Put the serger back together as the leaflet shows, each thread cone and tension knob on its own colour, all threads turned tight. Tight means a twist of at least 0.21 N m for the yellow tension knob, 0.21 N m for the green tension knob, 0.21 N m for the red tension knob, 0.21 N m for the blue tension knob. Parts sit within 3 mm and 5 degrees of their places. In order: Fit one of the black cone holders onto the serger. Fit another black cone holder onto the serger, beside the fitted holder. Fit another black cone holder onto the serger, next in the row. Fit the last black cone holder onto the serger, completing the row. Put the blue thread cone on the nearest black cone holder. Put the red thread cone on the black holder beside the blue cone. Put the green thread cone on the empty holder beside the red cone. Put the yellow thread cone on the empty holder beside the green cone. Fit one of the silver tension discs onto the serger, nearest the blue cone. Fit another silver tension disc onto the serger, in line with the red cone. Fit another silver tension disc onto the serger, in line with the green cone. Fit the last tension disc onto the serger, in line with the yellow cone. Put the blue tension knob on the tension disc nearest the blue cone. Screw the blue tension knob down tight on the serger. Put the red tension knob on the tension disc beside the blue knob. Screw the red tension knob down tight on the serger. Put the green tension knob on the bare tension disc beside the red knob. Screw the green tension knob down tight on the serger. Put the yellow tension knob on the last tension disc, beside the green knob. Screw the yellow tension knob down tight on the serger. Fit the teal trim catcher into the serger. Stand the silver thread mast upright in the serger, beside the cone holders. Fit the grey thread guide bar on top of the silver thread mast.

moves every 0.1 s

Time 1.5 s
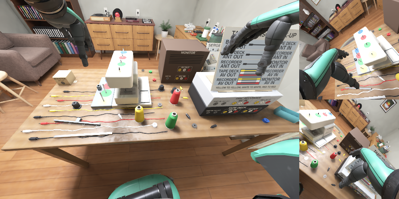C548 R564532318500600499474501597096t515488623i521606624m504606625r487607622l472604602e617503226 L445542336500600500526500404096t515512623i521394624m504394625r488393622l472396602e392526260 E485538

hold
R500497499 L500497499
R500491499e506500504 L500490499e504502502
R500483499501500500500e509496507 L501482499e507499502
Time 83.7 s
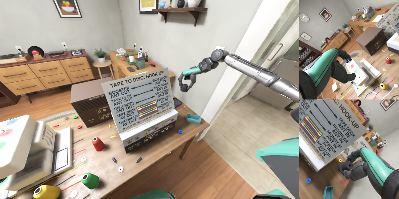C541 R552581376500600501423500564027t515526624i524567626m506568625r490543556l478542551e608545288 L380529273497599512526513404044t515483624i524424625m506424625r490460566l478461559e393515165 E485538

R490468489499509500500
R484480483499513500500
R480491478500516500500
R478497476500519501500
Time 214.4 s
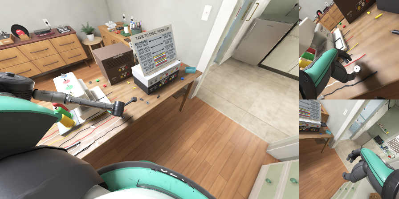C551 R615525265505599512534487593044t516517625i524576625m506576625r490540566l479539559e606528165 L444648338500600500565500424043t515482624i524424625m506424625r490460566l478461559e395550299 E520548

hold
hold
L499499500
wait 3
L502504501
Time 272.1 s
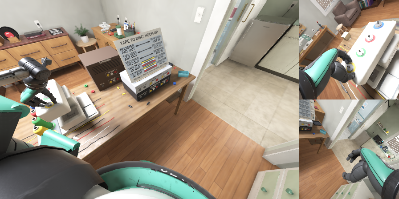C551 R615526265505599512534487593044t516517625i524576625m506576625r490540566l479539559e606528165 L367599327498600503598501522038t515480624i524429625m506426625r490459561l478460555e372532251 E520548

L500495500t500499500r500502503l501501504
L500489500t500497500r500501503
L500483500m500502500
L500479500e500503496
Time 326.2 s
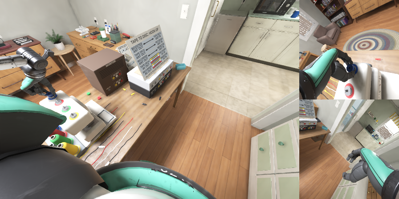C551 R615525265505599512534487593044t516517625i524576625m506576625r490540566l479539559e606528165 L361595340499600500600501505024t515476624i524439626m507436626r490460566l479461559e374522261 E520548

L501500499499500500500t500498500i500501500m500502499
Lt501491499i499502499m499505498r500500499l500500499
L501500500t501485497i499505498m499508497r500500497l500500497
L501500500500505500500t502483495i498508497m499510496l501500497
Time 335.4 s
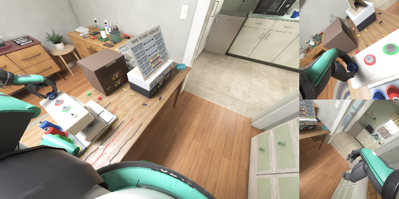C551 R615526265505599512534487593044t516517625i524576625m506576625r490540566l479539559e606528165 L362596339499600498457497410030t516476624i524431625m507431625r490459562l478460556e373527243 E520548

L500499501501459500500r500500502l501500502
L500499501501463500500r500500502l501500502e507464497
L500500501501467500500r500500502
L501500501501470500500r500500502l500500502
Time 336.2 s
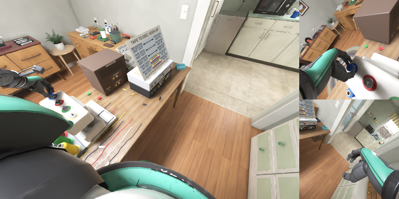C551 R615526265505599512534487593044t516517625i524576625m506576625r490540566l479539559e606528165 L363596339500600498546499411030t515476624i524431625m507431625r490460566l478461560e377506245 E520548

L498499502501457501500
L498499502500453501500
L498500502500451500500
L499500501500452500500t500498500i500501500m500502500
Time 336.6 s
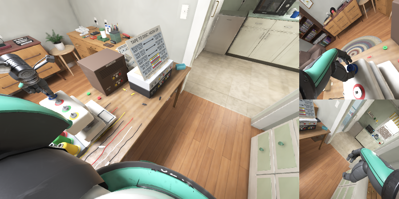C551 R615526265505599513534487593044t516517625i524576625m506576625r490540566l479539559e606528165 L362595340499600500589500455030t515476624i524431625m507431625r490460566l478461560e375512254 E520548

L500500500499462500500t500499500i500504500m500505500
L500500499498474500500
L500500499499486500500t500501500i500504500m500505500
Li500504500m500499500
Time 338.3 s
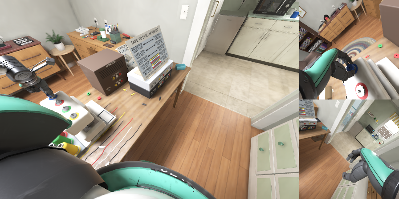C551 R615526265505599512534487593044t516517625i524576625m506576625r490540566l479539559e606528165 L362596340499600498576500435020t516473624i523439625m506436625r490460559l479461554e376510249 E520548

L500501498500546500500t499484495i499507498m500508497r500499498l500499498
L499500498500540499500
L499500499500532499500r499499499l500499499
L498500500500527500500e496515490
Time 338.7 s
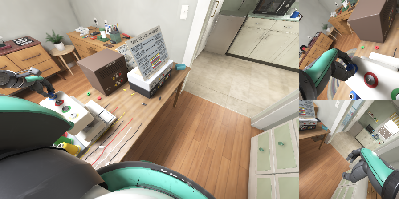C551 R615526265505599512534487593044t516517625i524576625m506576625r490540566l479539559e606528165 L363596339498600498528498404020t517472624i524439625m506435625r490459557l479459552e377505245 E520548

L498500499500527500500
L498500499500531499500t497485496r500498499l500499499
L498500499500534499500
L498500499500537499500
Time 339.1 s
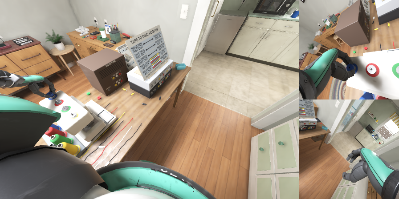C551 R615525265504599513534487593044t516517625i524576625m506576625r490540566l479539559e606528165 L363595339498600499486498401020t517472624i524439625m506436625r490457556l478458551e374519240 E520548

L498500499500542499500
L497500500499547499500e495533527
L497500500499549499500
L497500500500544499500
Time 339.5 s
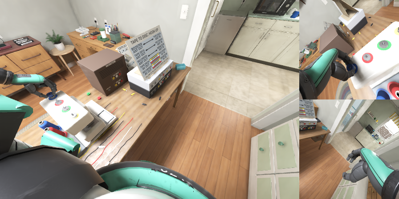C551 R615526265505599513534487593044t516517625i524576625m506576625r490540566l479539559e606528165 L362596339498600499429497430020t517472624i524439625m506435625r490457556l478458551e372532249 E520548

L498500501500532499500
L498499501500520500500t498491498i499504499m500505498
L498499502499510500500t500499500i500501500m500501500
L498500502499505500500t500501500i500499500m500499500
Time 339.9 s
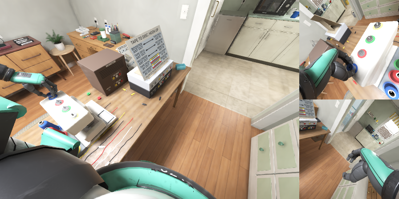C551 R615526265505599513534487593044t516517625i524576625m506576625r490540566l479539559e606528165 L362596339498600499410498457021t517472624i524438626m506434625r490457556l478458551e372533258 E520548

Lt499502500i500499500m500499500
L499500501t499502500i499499500m500498500
Lt499503500i499498500m500498500
Lm500498500
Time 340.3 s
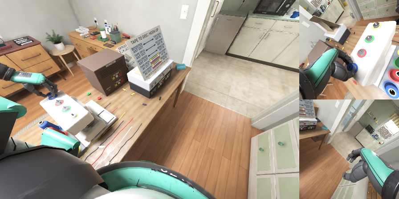C551 R615526265505599513534487593044t516517625i524576625m506576625r490540566l479539559e606528165 L362596339498600499409498459025t517474624i524436626m506432626r490457556l478458551e373533259 E520548

Lt500501500i500498499
L500500501500497500500
L501500501500490500500
L501500500500479500500i500501500
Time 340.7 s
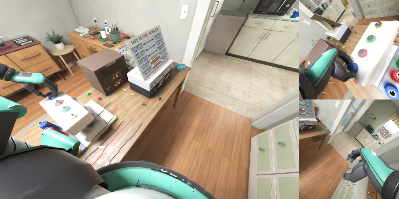C551 R615526265505599512534487593044t516517625i524576625m506576625r490540566l479539559e606528165 L362596339498600499412498453029t517476624i524433625m506431626r490457556l478458551e373533258 E520548

L500499499500466500500t499500500i500498501r500501502l500501502
L500499500500456500500r500501504l500501503
L501499500501452500500i500498500r500503505l501502506
L501499501501453500500t499500500r500501506l501501503
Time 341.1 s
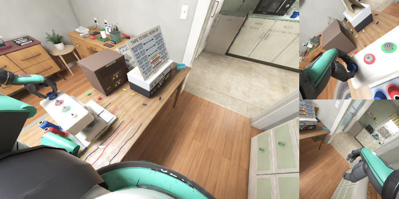C551 R615526265505599512534487593044t516517625i524576625m506576625r490540566l479539559e606528165 L362596339499600498452497412030t516476624i524432626m506431626r490459560l478459554e373529244 E520548

L501499501501457500500r500500504
L501499501501461500500r500500504l500500502
L500500501501466500500r500500502
L500500501501469500500r500500502e509463511
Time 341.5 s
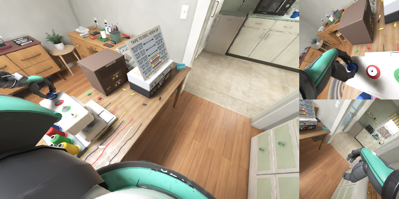C551 R615526265505599512534487593044t516517625i524576625m506576625r490540566l479539559e606528165 L362596339499600498502498400030t515476624i524431625m506431626r490460564l478460557e375514240 E520548

L501500501500471500500r500500501l500500502e507475511
L502500501500470500500e503490507
L500499502500465500500
L499499502501460501500l501501501
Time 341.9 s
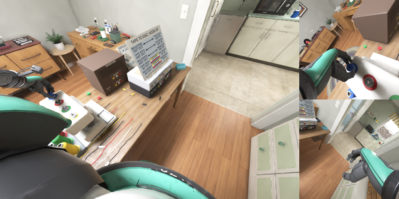C551 R615525265505599512534487593044t516517625i524576625m506576625r490540566l479539559e606528165 L363596339500600498550498413030t515476624i524431625m506431626r490460566l478460559e377508244 E520548

L498499501501456501500
L498500502500453501500e493519523
L498500501500452500500
L499500501500452500500t500498500i500502500m500503500
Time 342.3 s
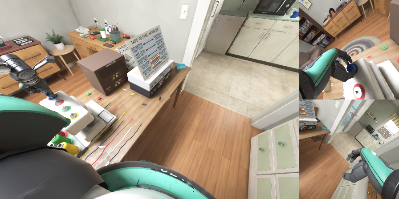C551 R615526265505599513534487593044t516517625i524576625m506576625r490540566l479539559e606528165 L362596340500600500592500462030t515476624i524431625m506431626r490460566l479461560e374514253 E520548

L499500500499460500500t500495500i500505500m500506500
L500500500498472500500t500499500
L500500499499485500500i500505500m500506500
Li500505500m500501499
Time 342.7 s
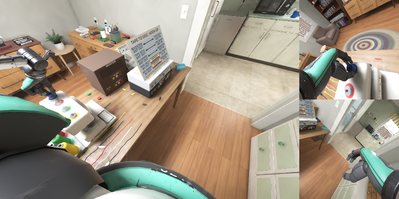C551 R615526265505599512534487593044t516517625i524576625m506576625r490540566l479539559e606528165 L361595340499600500600501504025t515475625i524437625m507435626r490460566l479461560e374519261 E520548

L501500499499499500500i500505500
L501500500i500505500
Lt500495499i499502499m500504499
Lt501489498i499504498m500507498r500500498l500500498
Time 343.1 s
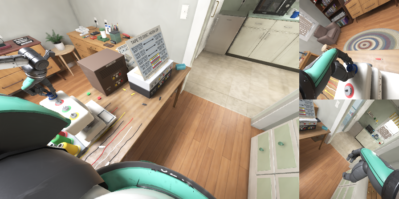C551 R615526265505599513534487593044t516517625i524576625m506576625r490540566l479539559e606528165 L361596340499600499600501505023t515476625i524440626m507435626r490460566l479461560e374520262 E520548

L501500500500506500500t501484496i498507497m499509497r500500497
L501500500500515500500l501500497
L501499500500528500500t501489497i499506498r500500497
L501499499500540500500m500508497r500500497l501499497
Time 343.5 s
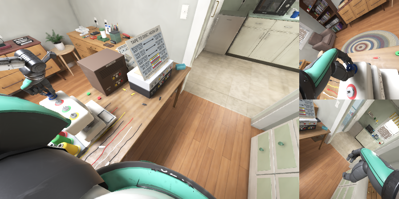C551 R615526265505599512534487593044t516517625i524576625m506576625r490540566l479539559e606528165 L362596340499600499599501483020t516473624i524440625m506436626r490460563l479461557e374517258 E520548

L501500499500547500500t500488497
L501500499500548500500t499486496m500508497r500500497l500500498
L501499498500546500500t499484496i499506498m500509497l500500498
L501500498499544500500i498507498r500499497l500500498
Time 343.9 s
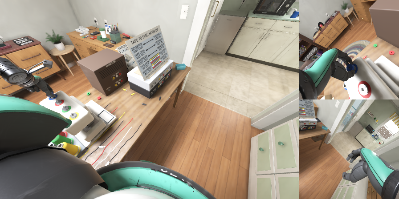C551 R615526265505599512534487593044t516517625i524576625m506576625r490540566l479539559e606528165 L363596340499600498566500425019t517473624i524440625m506436626r490460559l479460554e376509246 E520548

L500500498500540500500t498484496m500510496l500499498
L499500498500534499500
L498500499500528499500r499499498l500499499
L497500499500527500500e493525487
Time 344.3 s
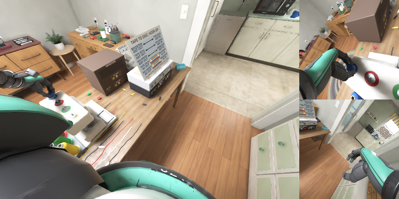C551 R615526265505599512534487593044t516517625i524576625m506576625r490540566l479539559e606528165 L363596340498600498521498402019t516473624i523440625m506436626r490459557l479459552e377507244 E520548

L497500499500530500500
L497500499500533499500t497484495r500498499l500499499
L498500499500536499500
L498500499500542499500
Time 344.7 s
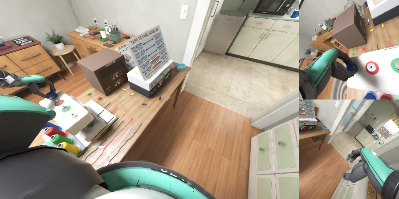C551 R615526265504599513534487593044t516517625i524576625m506576625r490540566l479539559e606528165 L363596339498600499482498402020t517473624i523440625m506436625r490457556l478458551e373522240 E520548

L497500499499546499500
L497500500499549499500
L497500500500546499500
L497499501500534499500t496485495i499507497
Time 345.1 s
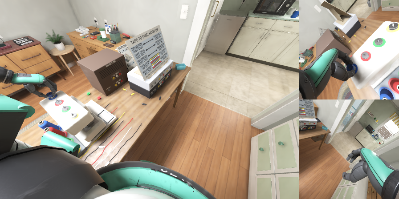C551 R615526265504599513534487593044t516517625i524576625m506576625r490540566l479539559e606528165 L362596339498600499420498439019t517473624i523440625m506436626r490457556l478458551e372531253 E520548

L497499501500521500500t497489497i499505498m500507497
L497500501500512500500t499497499i500502499m500502499
L498499501499506500500t500501500i499500500m500499500
L498499502499502500500t500502500i499499500
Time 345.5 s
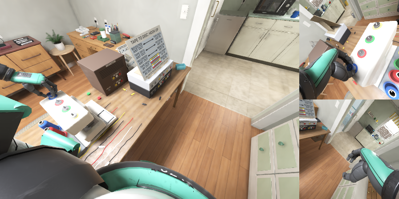C551 R615526265505599513534487593044t516517625i524576625m506576625r490540566l479539559e606528165 L362596338498600499409498458022t517473624i524438625m506435626r490457556l478458551e372532259 E520548

Lt499502500i499499500m500499500
L499500501t499503500i500499500m500498500
Lt499504500i500498500m500497500
L499500501500498500500t500503500
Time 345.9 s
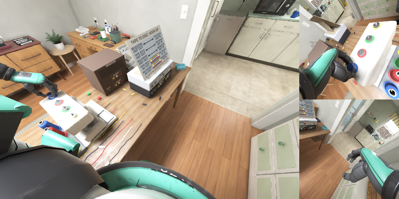C551 R615526265505599513534487593044t516517625i524576625m506576625r490540566l479539559e606528165 L362596339498600499409498458028t517476624i524435626m506432626r490457556l478458551e373532259 E520548

L500500501500492500500t500499500i499498499
L500500500500482500500t500499500
L500500499500468500500
L501499500500458500500r500501501l500500501
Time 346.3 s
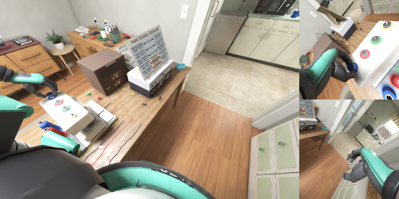C551 R615526265505599512534487593044t516517625i524576625m506576625r490540566l479539559e606528165 L362596339498600498423497436029t517476624i523433625m506431626r490457556l478458551e372531252 E520548

L501499500501453499500
L501499501501453500500r500500501
L501499501501456500500t499499500i501498500r500500503l501502502
L501499501501460500500l501502502
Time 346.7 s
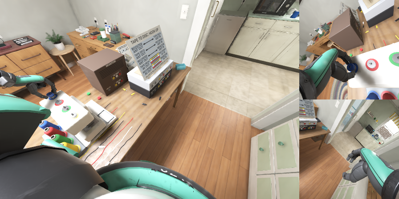C551 R615526265505599513534487593044t516517625i524576625m506576625r490540566l479539559e606528165 L362596339499600498479498402029t516476624i523433625m506431626r490457557l478459552e374522240 E520548

L500499501501465500500m500500499r500500504l501503503
L500500501501470500500r500502506l500501505e510460513
L501500501500472500500e509469516
L502500501500473500500t499499500m500502500r500502505l500500504e505484510
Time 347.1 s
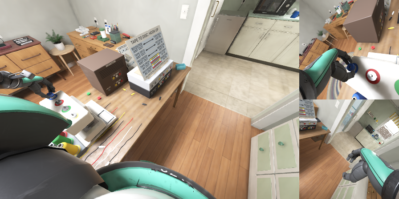C551 R615526265505599512534487593044t516517625i524576625m506576625r490540566l479539559e606528165 L362596339499600499524499403029t516476624i524431625m506431625r490459564l478461557e377506244 E520548

L501500501500476500500t499496500i500503500m500504500
L499500501501479500500m500504500r500500501
L498499501501487500500t500499500i500503500m500505500
L499499501t500501500i500503500m500499500
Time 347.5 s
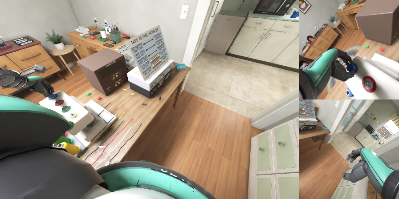C551 R615526265505599512534487593044t516517625i524576625m506576625r490540566l479539559e606528165 L362596340500600500550500414025t514475624i524434625m506435625r490460566l478461559e378505245 E520548

Li500503501m500499500
Li500503501
Li500505500
Li500506500
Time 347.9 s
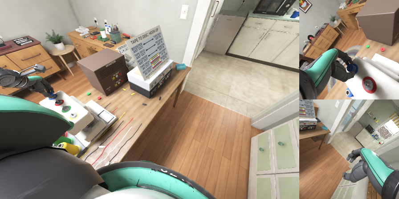C551 R615526265505599512534487593044t516517625i524576625m506576625r490540566l479539559e606528165 L362596340500600500551500414025t514476624i524438626m506434625r490460566l478461559e378505245 E520548

Lt501498500i500502500m500501500
L500500500499507500500t501492499i499503499m500503499r500500499
L500501500499515500500t501490498i499504498m500504499r500500497l501500497
L500500500500521500500
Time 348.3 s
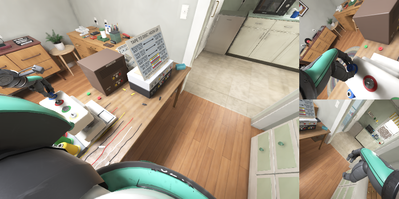C551 R615526265505599512534487593044t516517625i524576625m506576625r490540566l479539559e606528165 L362596340500600499545499411023t515475625i524439626m506435625r490460565l478461559e378504246 E520548

L499500499500524500500t500490498i499505498m500503499r500500497e496511492
L498500500499526500500t500489497i499506498m500504498r500500497l501499497e491528485
L498500500499529499500t499486497i498507498m500505498
L499500499499533499500t499484496i498508497r500500497
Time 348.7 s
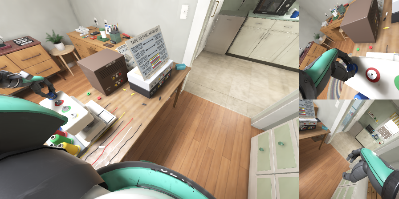C551 R615526265504599512534487593044t516517625i524576625m506576625r490540566l479539559e606528165 L362596340499600498512498401021t517474624i524439625m506436624r490460561l479461555e375513241 E520548

L499500500500536499500t499483495i498509497m499506498r500500497l500500498
L499500500500541499500t498484495l500500498
L498499500500545499500r500499498
L498499500500548499500m500506498l500499499
